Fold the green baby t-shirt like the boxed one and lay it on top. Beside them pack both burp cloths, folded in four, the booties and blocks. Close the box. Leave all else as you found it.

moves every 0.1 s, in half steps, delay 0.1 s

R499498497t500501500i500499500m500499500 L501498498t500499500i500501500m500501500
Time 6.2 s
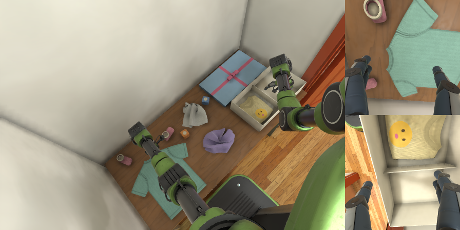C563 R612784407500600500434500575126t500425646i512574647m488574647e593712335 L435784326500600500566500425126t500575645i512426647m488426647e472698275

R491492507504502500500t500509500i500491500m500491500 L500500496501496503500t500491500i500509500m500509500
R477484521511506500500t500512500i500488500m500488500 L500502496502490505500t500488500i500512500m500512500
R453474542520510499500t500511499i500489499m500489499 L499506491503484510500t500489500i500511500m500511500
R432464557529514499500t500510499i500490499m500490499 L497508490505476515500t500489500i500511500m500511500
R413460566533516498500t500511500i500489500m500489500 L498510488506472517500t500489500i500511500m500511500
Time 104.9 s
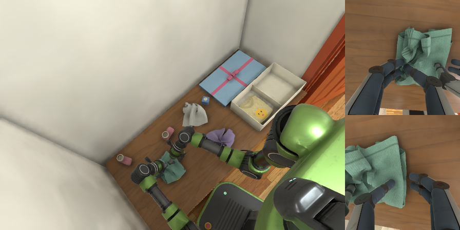C563 R459807323487598488573517566030t500476645i512523647m488523647e555755299 L437800304500600500575500566000t500509645i512496647m488495646e481750227

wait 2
R501500498
R501504498
R500506497
R500506497
R500506497
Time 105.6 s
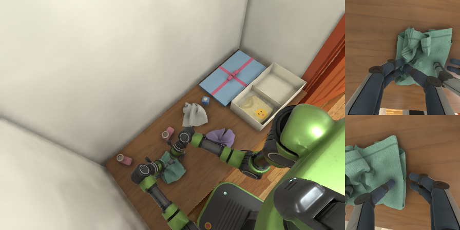C563 R459808323487598488573517566030t500476645i512523647m488523647e555755299 L437800304500600500575500566000t500509645i512496647m488495646e481750227

R501506498
R501506498
R501506498
R500506497
hold
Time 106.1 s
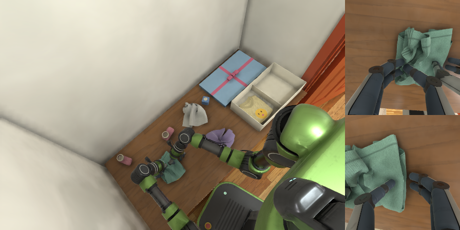C563 R459810323487598488573518566030t500476645i512523647m488523647e555755299 L437800304500600500575500566000t500509645i512496647m488495646e481750227

R498504499
R501504498
R501504498
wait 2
R501504498i500501500
Rt500499501m500501500
hold
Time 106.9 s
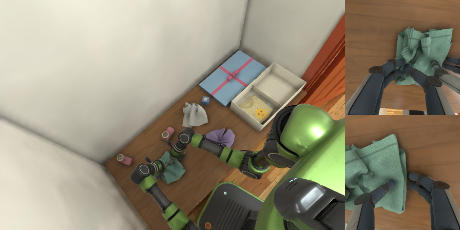C563 R459810323487598488573518566029t500476646i512523646m488523646e554755300 L437800304500600500575500566000t500509645i512496647m488495646e481750227

hold
Rt500505500i500496500m500496500
R500504497
R498504496t500505500i500495500m500495500
R498504496t500506500i500495500m500495500
R498504496i500495500m500495500
Rt500501500i500495500m500495500
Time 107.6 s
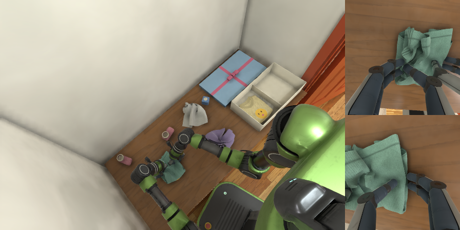C563 R458810322487598488573518566019t500481646i512517646m488517646e554755300 L437800304500600500575500566000t500509645i512496647m488495646e481750227

R500506497i500495500m500495500
R500506497i500495500m500495500
R498504496i500495500m500495500
Ri500495500m500495500
R500506497t500499500i500495500m500495500
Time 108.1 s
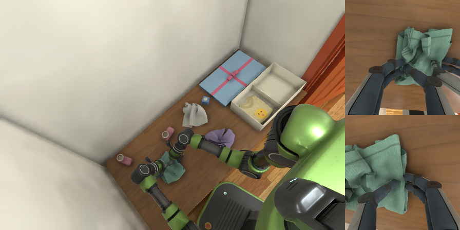C563 R457810322487598488573518566011t500482645i512510647m488510647e554755300 L437800304500600500575500566000t500509645i512496647m488495646e481750227

Ri500494500m500494500
Ri500494499m500494499
Ri500494499m500493499
Ri500494499m500494499
Rt500508498i500493497m500493497
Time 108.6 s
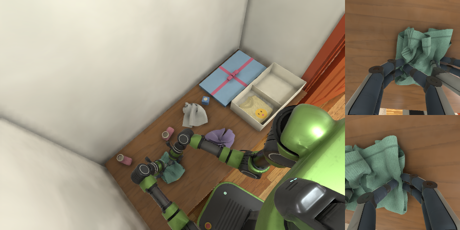C563 R457810322487598488573518566007t500480645i512504647m488504647e554755300 L437800304500600500575500566000t500509645i512496647m488495646e481750227

Rt500517493i500487493m500487493
Rt500524489i500483490m500483490
Rt500521490i500485492
Rt500519491
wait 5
L500502497503500500500
L499504494
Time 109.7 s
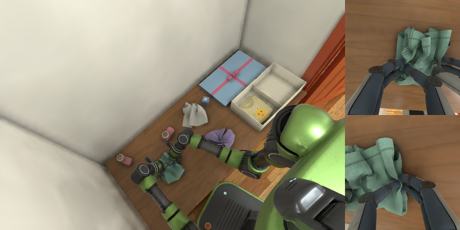C563 R457810322487598488573518566000t500485643i512501645m488501646e554755300 L437800304500600500575500566000t500509645i512496647m488495646e481750227

L496508492504500498500
L496508492502500497500
L496510489504500495500
L496510489504500495500
L496510489504500495500
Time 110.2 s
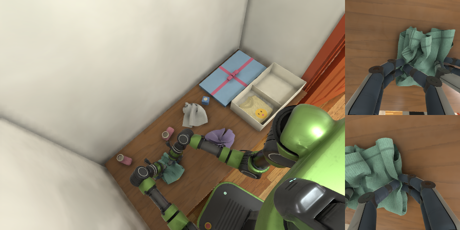C563 R457810322487598488573518566000t500485643i512501645m488501646e554755300 L436802303502600503575497566000t500509645i512496647m488495646e481750226

L496510489504500495500
L496510489504500495500
L496510489505500496500
L496510489505500496500
L494508491
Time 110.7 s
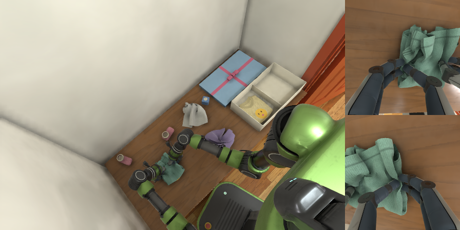C563 R457810322487598488573518566000t500485643i512501645m488501646e554755300 L435804301505600506574492566000t500509645i512496647m488496646e480750225

L496506492502500497500
L496504495
L500502497
hold
hold
Lt500480489i500516491m500516492
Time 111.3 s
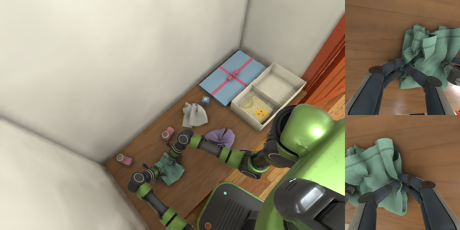C563 R457810322487598488573518566000t500485643i512501645m488501646e554755300 L435806300507599507574490566000t500509645i512496647m488496646e480750224

Lt500492495i500504496m500504496
Lt500508499i500488499m500488499
Lt500515501i500482500m500482500
Lt500516502i500481501m500481501
Lt500509501i500489500m500489501
Li500496500m500496500
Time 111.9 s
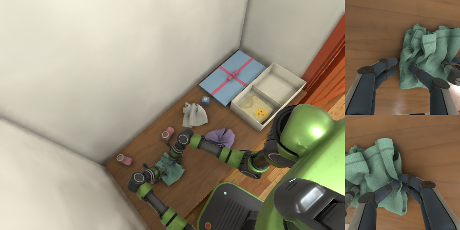C563 R457810322487598488573518566000t500485643i512501645m488501646e554755300 L435806300507599507574490566028t500523645i512478647m488478646e480750224

hold
L501498498m500501500
L501496498
L500488497
L496472495
L491456488500492500500
L487444478499480502500
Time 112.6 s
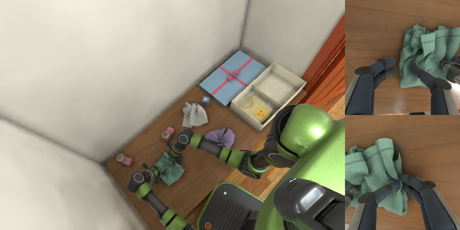C563 R457810322487598488573518566000t500485643i512501645m488501646e554755300 L434804299507599507574490566031t500525645i512477646m488477646e480750224

L485442464496468502500
L483446452495460504500
L486454445495458504500
L490462443495458504500
L497470440495458504500
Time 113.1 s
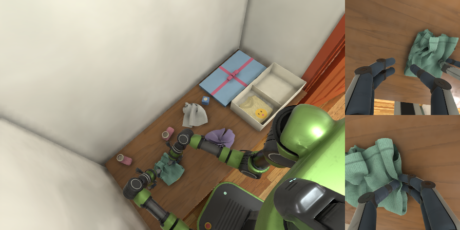C563 R457810322487598488573518566000t500485643i512501645m488501646e554755300 L431793292504600506558493581031t500525645i512477646m488477646e483752219

L504476441496458502500
L510480437496458502500
L516482435496458502500
L523486432494460501500
L526490435494462501500
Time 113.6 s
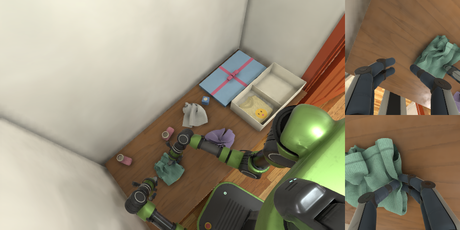C563 R457810322487598488573518566000t500485643i512501645m488501646e554755300 L431787279501600504530496595031t500525645i512477646m488477646e492754210

L527494440494468501500
L524496451496474502500
L518498466497482500500
L512498481
hold
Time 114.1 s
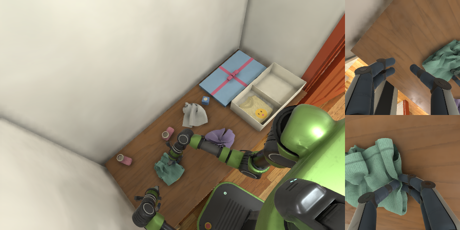C563 R457810322487598488573518566000t500485643i512501645m488501646e554755300 L436786267500600501508499600031t500525645i512477646m488477646e503755202

hold
hold
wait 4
R502490497501500498500
R501476496504500495500
R499456492508500493500
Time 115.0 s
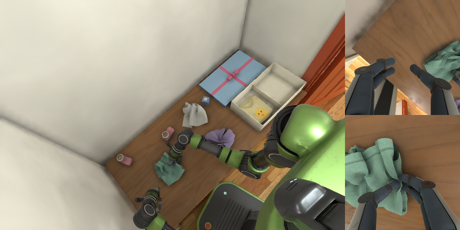C563 R457810322487598488573517566000t500486643i512501645m488501646e554755300 L437786266500600500506500600031t500525645i512477646m488477646e504755201

R494442491510500490500t500518492
R491432488512500487500
R490430487514502485500
R490430490514502485500
R495430494515500484500
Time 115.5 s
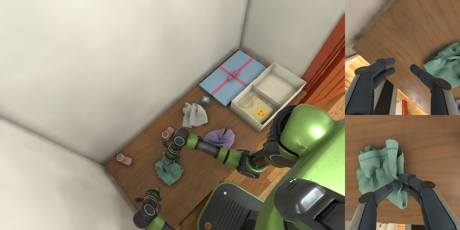C563 R456799320495600495574507567000t500486643i512500645m488501646e551754300 L437786266500600500506500600031t500525645i512477646m488477646e504755201

R500428497515500484500
R503428500515500484500
R505430504515500484500
R506430505515500484500
R508434506515500484500
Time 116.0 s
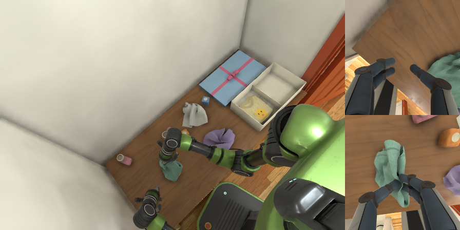C563 R456784320507600506574491567000t500487643i512501645m488501646e543753302 L437786266500600500506500600031t500525645i512477646m488477646e504755201

R511442506512500484500
R508454506510500487500
R508464506507500490500
R506478505
R506490502502500497500
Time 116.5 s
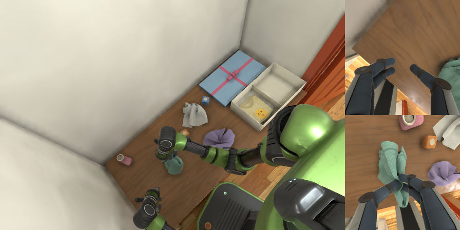C563 R457772322517597515572477565000t500487643i512501645m488501646e535751303 L437786266500600500506500600031t500525645i512477646m488477646e504755201

R503496500
hold
hold
hold
hold
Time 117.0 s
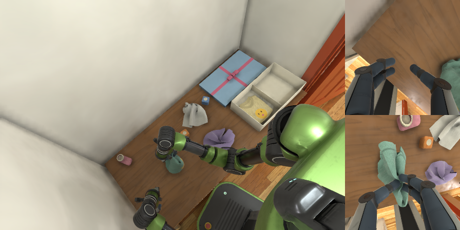C563 R458771322518597516572476565000t500487643i512501645m488501646e535751303 L437786266500600500506500600031t500525645i512477646m488477646e504755201

hold
hold
hold
hold
hold
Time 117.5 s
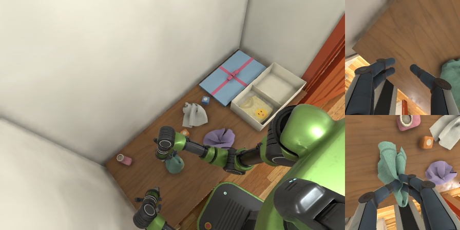C563 R458771322518597516572476565000t500487643i512501645m488501646e535751303 L437786266500600500506500600031t500525645i512477646m488477646e504755201

hold
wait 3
R504506501505500496500 L510500493
R506516502509500492500 L520500483
R506526502514500485500 L532502471
R503534500517500480500 L540502463
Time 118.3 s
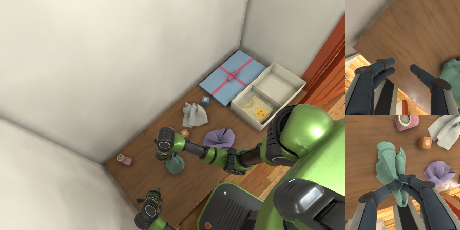C563 R458773322521596519571472564000t500487643i512501645m488501646e535751303 L438786264500600500506500600031t500525645i512477646m488477646e505755200

R490536490520500480500 L546502462
R478538479519500482500 L548502463
R468536469518500483500 L544502468
R464534465515500484500 L539502472
R463534462512500487500 L534502475
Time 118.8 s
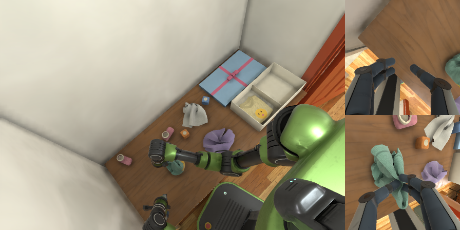C563 R455781319535589531566454559000t500487643i512501645m488501646e529749301 L447787257500600500506500600031t500525645i512477646m488477646e516753194

R463534462511500488500 L532502477
R463534462510500490500 L530502480
R464534465510500490500 L526502482
R464534465510500490500 L520502487
R465536466510500490500
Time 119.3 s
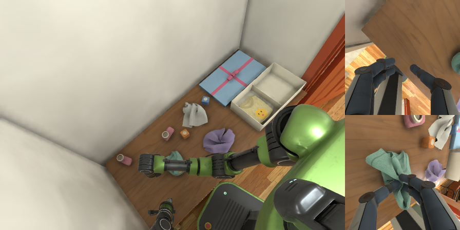C563 R446788312543582538561442555000t500487643i512501645m488501646e520745297 L453787252500600500506500600031t500525645i512477646m488477646e523751189

R465538466510498490500
R467540468509500492500 L503498500
R467542468509500492500
R468544469509500492500
R472542471509500492500
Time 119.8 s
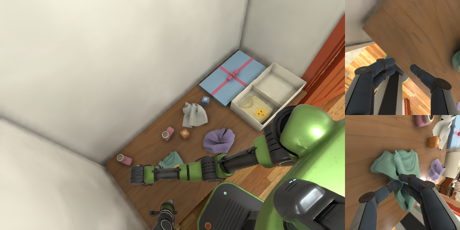C563 R439797305549575544556434550000t500487643i512501645m488501646e508738293 L454788252500600500506500600031t500525645i512477646m488477646e524751189

R477538478508500493500
R483532482506500495500
R490524487504498495500
R495514494
R498506496500500500500
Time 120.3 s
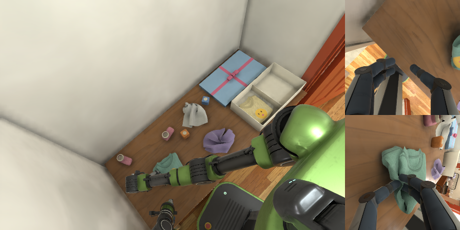C563 R434804300554569548551428547000t500487643i512501645m488501646e497729290 L454788252500600500506500600031t500525645i512477646m488477646e524751188

hold
hold
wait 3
R503498502
R505498504 L504498501
hold
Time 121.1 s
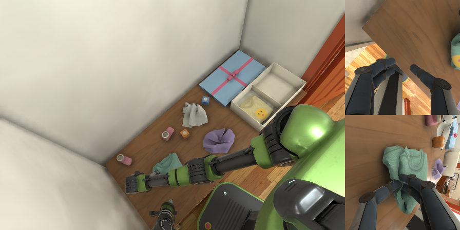C563 R434805300553570548552428547000t500487643i512501645m488501646e495727289 L454788252500600500506500600031t500525645i512477646m488477646e524751189

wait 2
Ri500486492
Rt500510496i500494496m500493495
Rt500498500i500510500m500509499
Rt500490503i500518501m500518501
Rt500487503i500521501m500521501
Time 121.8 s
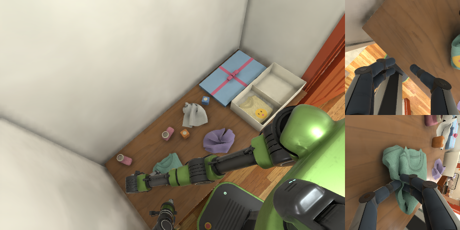C563 R434805300553570548552428547002t500487642i512505645m488506645e496728289 L454787252500600500506500600031t500525645i512477646m488477646e524751188

Ri500516501
Rt500496501i500508501m500507500
hold
hold
R503496500
R501494498i500499500
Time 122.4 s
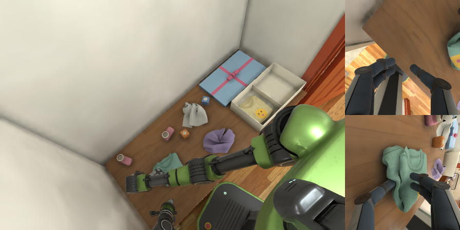C563 R434805300553570548552428547031t500476646i512524647m488523646e496728289 L454787252500600500506500600031t500525645i512477646m488477646e524751188

R500492497
R496490495
R490484487495500506500
R483478482488500513500
R483466482480500523500
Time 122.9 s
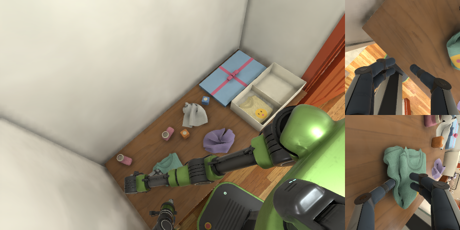C563 R432802298551572546554431548030t500476646i512523647m488523646e496728289 L454787252500600500506500600031t500525645i512477646m488477646e524751188

R486454489474500528500
R497444498472500531500
R502438507470500533500
R510438513470500533500
R514442521470500533500 L502500501
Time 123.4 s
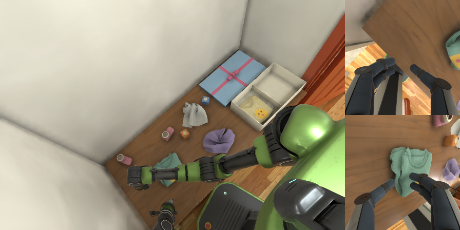C563 R430793297535588531566453559030t500476646i512523647m488523646e507737293 L455787252500600500506500600031t500525645i512477646m488477646e524751188

R534450541473500530500
R554458561475500526500
R571468578478500523500
R579476584479500522500
R581486585480500520500
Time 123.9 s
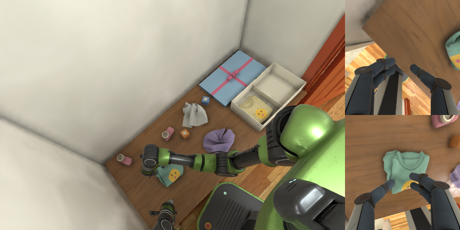C563 R438784308514598513573481566030t500476646i512523647m488523646e524747300 L454788252500600500506500600031t500525645i512477646m488477646e524751188

R581494585483500520500
R581504585484500518500
R579512584485500516500
R574522578486500515500
R565526571488500513500
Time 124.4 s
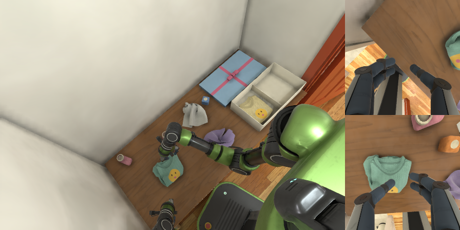C563 R455784326500600500574500567030t500476646i512523647m488523646e542753304 L455788252500600500506500600031t500525645i512477646m488477646e524751188

R552526557490500510500
R539520542494500508500
R525514524
hold
R503500502500500500500
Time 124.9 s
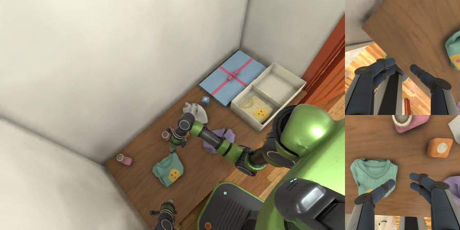C563 R464788336493600494574509567030t500476646i512523647m488523646e550754303 L455788252500600500506500600031t500525645i512477646m488477646e524751188

hold
R501498498
hold
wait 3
R500500497
hold
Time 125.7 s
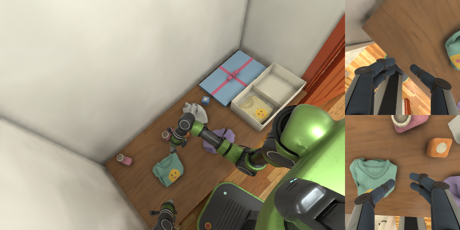C563 R464788336493600494574509567030t500476646i512523647m488523646e550754303 L455788252500600500506500600031t500525645i512477646m488477646e524751188

hold
hold
R500500497500502500500t500505500i500496500m500496500 L490498513500506500500t500497500i500504500m500503500
R498504496500504500500i500495500 L480498530500512500500t500496500m500504500
R496510492501506498500t500505500m500496500 L463500552500522500500t500496500i500505500m500504500
R494514491501506498500t500503499i500498499m500498500 L454502568500528500500t500496500i500504500m500504500
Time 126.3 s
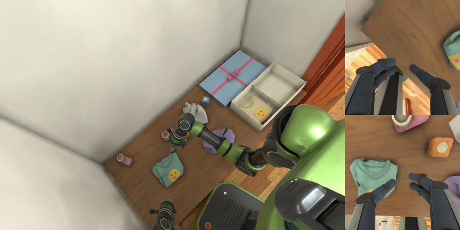C563 R464789335493600494575509566024t500479646i512520647m488521646e550754303 L453787254500600500509500600026t500522645i512479646m488479646e521752190

R494516488501508498500t500508497i500494498m500494498 L451502578500534500500t500499500i500501500m500501500
R494516488501508498500t500501500i500499500m500498500 L451502583502536501500t500491497i500507498m500507498
R494516488501508498500t500498501 L454502585502536501500t500498500i500502500m500502500
R494516488500508500500 L455504586502536501500t500492497i500507498m500507498
R493516490500508500500 L461506588500536500500t500501500i500500501m500500501
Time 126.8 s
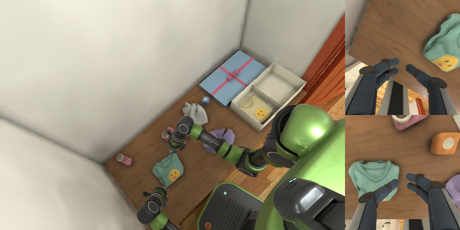C563 R462792333495600495578507562016t500483645i512516646m488517646e551754302 L443788270500600500532500595013t500515644i512485646m488485645e503755202

R494516491 L466508589500534500500t500503502i500498501m500498501
R494516491502504501500 L470510590500534500500
R494516491502504501500 L473512592502532501500
R494516491500504500500 L476516592502534501500
R494518491500504500500 L480520590502534501500
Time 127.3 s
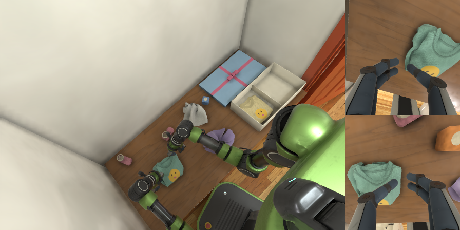C563 R461796331494600496581507559019t500481645i512517646m488517646e552754301 L435791290500600500556500583016t500518646i512484646m488484646e487753217

R493526492500504500500 L482528581500536500500
R493534492500504500500 L485538571500536500500
R495544494 L489550552502528501500
R496552495 L494560535503518500500
R499548494 L496558519503510500500
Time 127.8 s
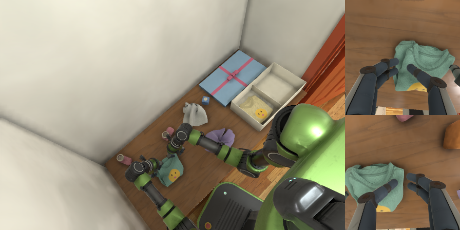C563 R459803330495600496582507556019t500481645i512517646m488517646e552754301 L431798307500600500575501566017t500518646i512484646m488484646e476747231

R501538496 L498546509502506501500
R500522497 L499528504502504501500
hold
R501502498
hold
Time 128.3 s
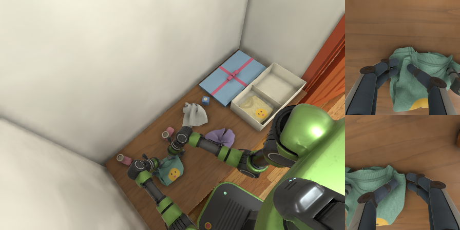C563 R458810330495600496582507556019t500481645i512517646m488517646e552754301 L430807310500600501578500562017t500518646i512484646m488484646e474746234

hold
hold
hold
L501498496
hold
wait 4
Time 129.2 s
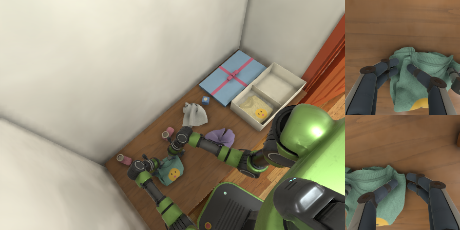C563 R459810329494600496582507556019t500481645i512517646m488517646e552754301 L430807309500600501578500562017t500518646i512484646m488484646e474746233

R501502498 L501506498
R501504498 L503510500
L503510500
hold
hold
hold
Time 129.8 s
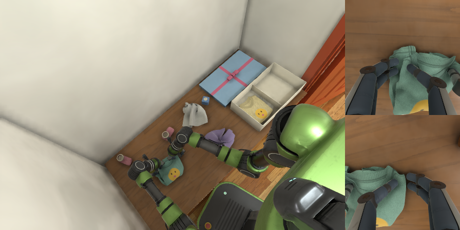C563 R459811329494600496582507556019t500481645i512517646m488517646e552754301 L431808310500600501578500562017t500518646i512484646m488484646e474746234

R500500497t500504500i500496500m500497500 Lt500495499i500504500m500504500
Rt500505500m500496500 L503500500t500494500i500505500
R498500496t500505500i500495500m500496500 L504500501m500505500
R498500496t500505500i500495500m500496500 Lt500495500i500505500m500505500
R498502496t500505500i500495500m500496500 L504498501t500494500i500505500m500505500
R498502496t500505500i500495500m500496500 L504498501t500494500i500505500m500505500
